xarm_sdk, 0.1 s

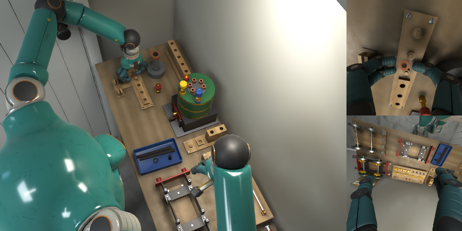R 294 -302 405, 1 -1 -100, 0 100 -1, 126, tips 0 -75 146, 12 74 147, -12 74 147. L 452 354 8, -4 2 -100, 99 -11 -5, 29, tips 0 24 129, 12 -23 131, -12 -23 131. Base. Camera 30 -445 1277, 31 38 -87, 80 -61 2
right.set_servo_cartesian([294.4, -302.5, 404.8, -179.7, 0.4, -179.9])
right.set_gripper_position(850)
right.move_thumb(0.0, -74.9, 145.6)
right.move_index(11.5, 73.7, 146.7)
right.move_middle(-11.5, 73.7, 146.7)
left.set_servo_cartesian([452.5, 353.6, 8.3, -177.4, -0.7, 83.6])
left.set_gripper_position(199)
left.move_thumb(0.0, 23.8, 129.4)
left.move_index(11.5, -22.8, 130.9)
left.move_middle(-11.5, -22.8, 130.7)
base.move(0.0, 0.0, 0.0)

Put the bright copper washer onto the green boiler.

right.set_servo_cartesian([294.5, -302.4, 404.8, -179.7, 0.4, -180.0])
right.move_index(11.5, 73.6, 146.8)
right.move_middle(-11.5, 73.6, 146.8)
left.set_servo_cartesian([451.5, 353.4, 8.1, -177.3, -0.7, 83.6])
left.set_gripper_position(124)
left.move_thumb(0.0, 17.8, 129.8)
left.move_index(11.5, -17.9, 130.9)
left.move_middle(-11.5, -18.0, 130.7)
